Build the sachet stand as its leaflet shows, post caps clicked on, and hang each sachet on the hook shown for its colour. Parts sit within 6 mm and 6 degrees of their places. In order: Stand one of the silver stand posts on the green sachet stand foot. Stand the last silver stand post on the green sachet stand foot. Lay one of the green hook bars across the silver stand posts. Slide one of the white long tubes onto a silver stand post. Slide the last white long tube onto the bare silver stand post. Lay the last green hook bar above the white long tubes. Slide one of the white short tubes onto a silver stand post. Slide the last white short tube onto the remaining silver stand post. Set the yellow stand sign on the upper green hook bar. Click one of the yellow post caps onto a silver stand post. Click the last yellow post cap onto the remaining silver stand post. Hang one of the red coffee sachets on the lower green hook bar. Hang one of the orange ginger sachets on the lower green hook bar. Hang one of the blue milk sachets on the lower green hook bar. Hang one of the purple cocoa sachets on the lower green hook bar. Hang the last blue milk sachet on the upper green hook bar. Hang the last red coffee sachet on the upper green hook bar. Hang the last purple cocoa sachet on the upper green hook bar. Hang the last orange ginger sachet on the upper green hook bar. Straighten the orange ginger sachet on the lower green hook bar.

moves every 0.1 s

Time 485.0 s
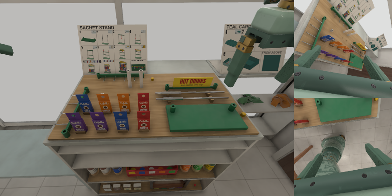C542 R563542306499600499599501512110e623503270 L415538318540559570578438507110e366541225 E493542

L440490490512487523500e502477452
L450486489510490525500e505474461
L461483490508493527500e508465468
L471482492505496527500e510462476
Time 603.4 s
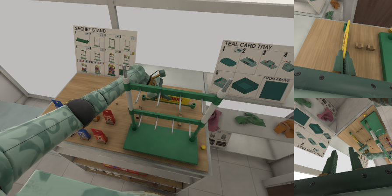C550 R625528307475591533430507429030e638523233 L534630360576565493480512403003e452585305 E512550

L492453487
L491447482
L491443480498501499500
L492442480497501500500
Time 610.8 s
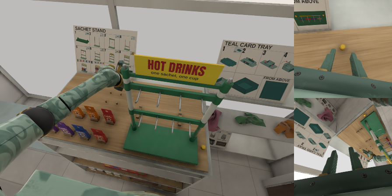C550 R625528307476591533430507429030e638523233 L481636388534577553585499447038e421588298 E512550

L505510507
L509520514501499501500
L510523516
L509519514
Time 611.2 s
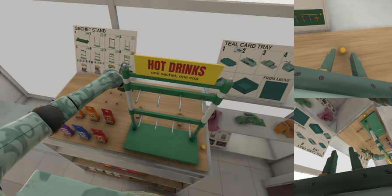C550 R625528307476591533430507429030e638523233 L484643392533578554585500447038e429588301 E512550

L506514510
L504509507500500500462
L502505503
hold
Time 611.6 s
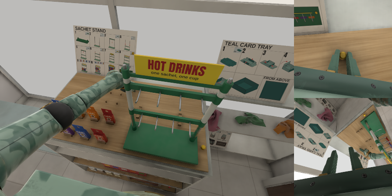C550 R625528307476591533430507429030e638523233 L486647395534578553585500447018e435587303 E512550

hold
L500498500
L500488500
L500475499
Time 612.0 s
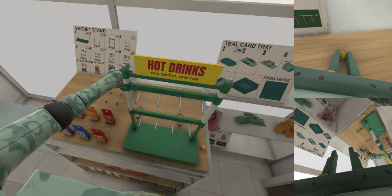C550 R625528307476591533430507429030e638523233 L486644395533578554585500447017e434587303 E512550

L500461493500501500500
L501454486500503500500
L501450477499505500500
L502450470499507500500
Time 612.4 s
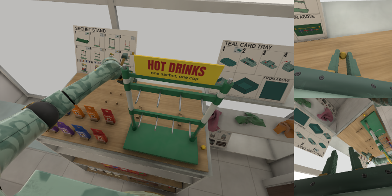C550 R625528307475591533430507429030e638523233 L486625388535578552583500444019e425585302 E512550

L502451465498508500500
L502453462498509501500
L503454461498509501500
L503454461498510501500
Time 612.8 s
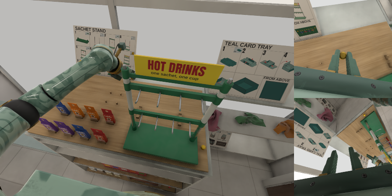C550 R625528307475591533430507429030e638523233 L487605373540579547575501434017e413580300 E512550

L502454461498511500500
L501453461498512500500
L501453462499512501500
L501452462499513501500
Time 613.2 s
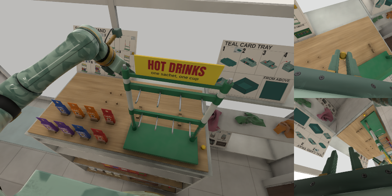C550 R625528307475591533430507429030e638523233 L487586357546579540564501423017e405572301 E512550

L501451463499514500500
L501451463499514500500
L501450463499515500500
L502450463499516499500
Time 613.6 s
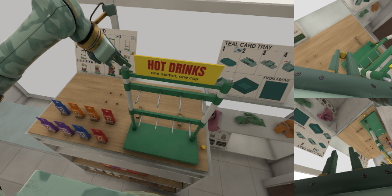C550 R625528307476591533430507429030e638523233 L488565342553579529547501412017e400560303 E512550

L503451463499517498500
L505454462500517498500
L505462466500514498500
L505472472500511498500
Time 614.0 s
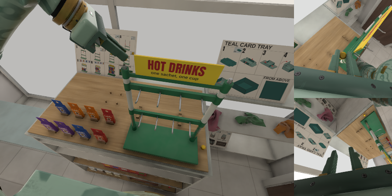C550 R625528307476591533430507429030e638523233 L489548328560578518528501404017e399549305 E512550

L503485483
L501495493499503499500
hold
L500499500
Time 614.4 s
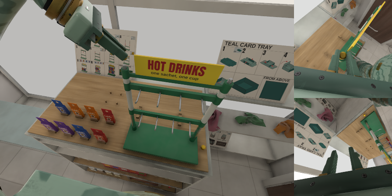C550 R625528307476591533430507429030e638523233 L490546325562577515524500403017e399547305 E512550

L500500499
L501506496
L501512495
L500513496
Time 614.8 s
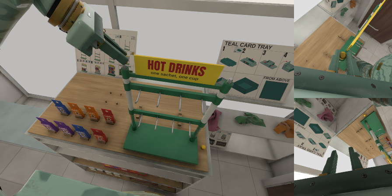C550 R625528307476591533430507429030e638523233 L490549324562577515524500403017e398548305 E512550

L500511498
hold
hold
hold
L500503500e501506500
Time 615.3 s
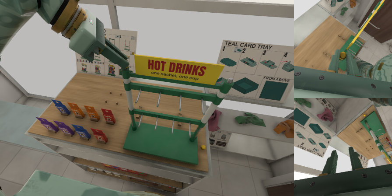C550 R625528307476591533430507429030e638523233 L490551324562577515524500403017e397550304 E512550

L501506500
L502507500
L502508500500501500500
hold
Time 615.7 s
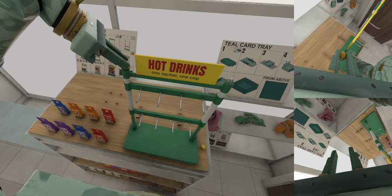C550 R625528307476591534430507429030e638523234 L491552324563576516524500403017e398552304 E512550

hold
L500505500
L499503500
L499499500
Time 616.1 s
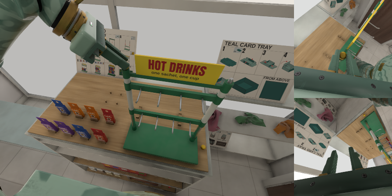C550 R625528307476591533430507429030e638523234 L490552324563576515523500403017e397552304 E512550

L499495500
hold
L499495499
hold
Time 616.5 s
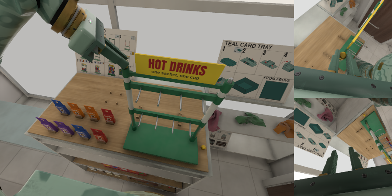C550 R625528307476591533430507429030e638523233 L490551324562577515523500403017e398551304 E512550

hold
L501502504
L501505507500500500514
L501504506
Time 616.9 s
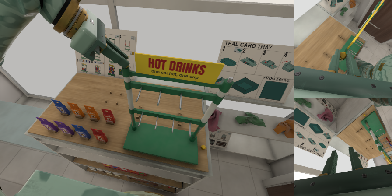C550 R625528307476591533430507429030e638523233 L490552325562577515523500403026e398552304 E512550

hold
hold
hold
hold
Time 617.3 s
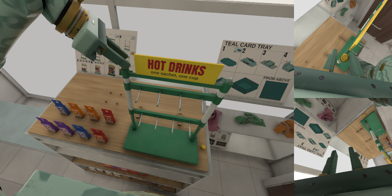C550 R625528307476591533430507429030e638523233 L491552326562577515523500403031e398552304 E512550

R494514500499502499504 L490488497
R489529500498505498508 L480476496
R484542500495511496500 L471469502501499495500
R482548499492519495500 L468471511502499489500
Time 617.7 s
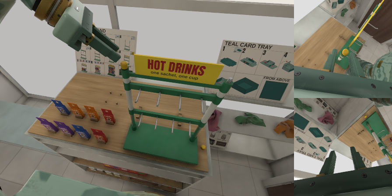C550 R622538307481593532424507435038e639527232 L484544326564575516524500403031e393548301 E512550

R480552499488526493500 L467478525503498480500e474518469
R480552497485530493500 L466486537504496473500e478532465
R480552495483532494500 L462491542505492471500
R479552492482533496500 L458493539505487474500
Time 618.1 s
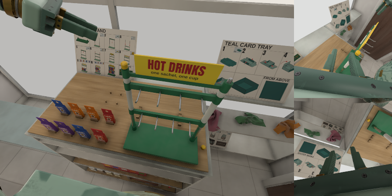C550 R614560306500599516405505469038e639532236 L469538338584548523528496404031e383557286 E512550

R478551490482533498500 L452494531504480480500e484523460
R476551489483533500500 L446496523502476486500e487521461
R475551489484532502500 L442501517499473493500e490518464
R475550489484531504500 L442506513496472498500e494515469
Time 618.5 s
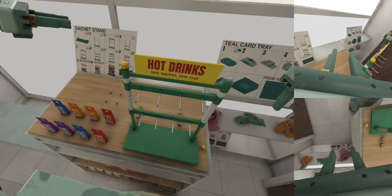C550 R604581302503599490401504515038e636540246 L447536349581529551555490417031e378566271 E512550

R475550491485530505500 L451508509495476500500
R474550492486530506500 L463508506496482500500
R474551493487531508500 L479506504498489500500
R474550496489531510500
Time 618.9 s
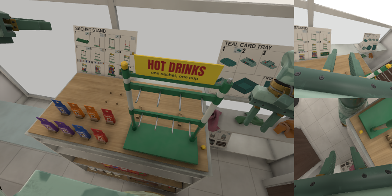C550 R593603299486595472416504555038e632554251 L431539352566532568575486435031e377570264 E512550

R474551498490531511500
R474550500491532512500
R475550503492533514500
R477548506494532514500
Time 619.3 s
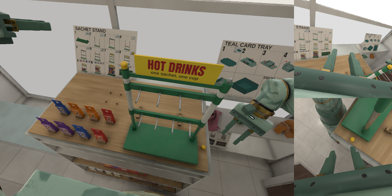C550 R583624299457586472448502586038e627572247 L431540352565532569575486436031e377570264 E512550

R482540507496528513500
R487529506498521510500
R493515504500512505500
hold
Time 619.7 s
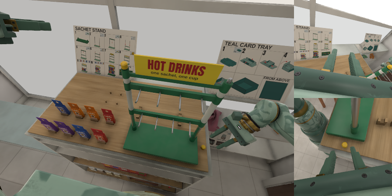C550 R577637301439578484476501597038e623583241 L431540352565532569575486436031e377570264 E512550

R500500502501501500500
hold
hold
R492509498
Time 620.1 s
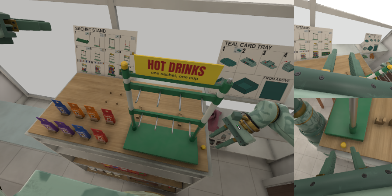C550 R577637302439578485477501597038e623583240 L431540352565532569575486436031e377570264 E512550

R484519496501499501500
R480523496
R483520497
R488515497
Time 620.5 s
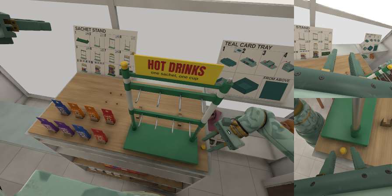C550 R570646300439577485476500597038e619588240 L431540352565532569575486436031e377570264 E512550

R492510497
R496505498
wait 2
R500499500500500500462
hold
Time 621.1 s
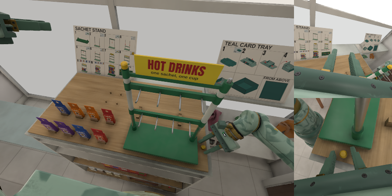C550 R568648300439578485476500597038e618589240 L431540352565532569575486436031e377570264 E512550

hold
hold
hold
hold
hold
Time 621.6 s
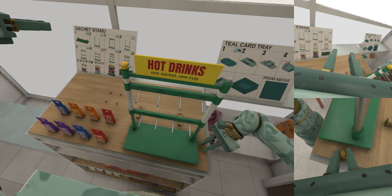C550 R568648300439578485476500597017e618589240 L431540352565532569575486436031e377570264 E512550

hold
R500498500
R500489500
R500477500
R500464501
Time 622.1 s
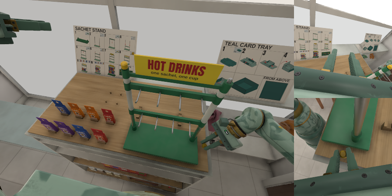C550 R568642300439578485476500597017e619588240 L431540352565532569575486436031e377570264 E512550

R499455503
R500448505e510486505
R500446505499500501500
R501444504499501501500
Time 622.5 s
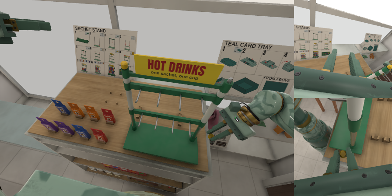C550 R568621302439578486477500597017e623582242 L431539352565532569575486436031e377570264 E512550

R501443504
R502444503
R501444503500500501500
R501444503500501501500
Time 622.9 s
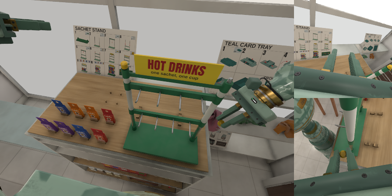C550 R568597304438577487479499598017e627573246 L431539352565532569575486436031e377570264 E512550

R500444502
R499444502
R497444502500501500500
R494444503e496481521
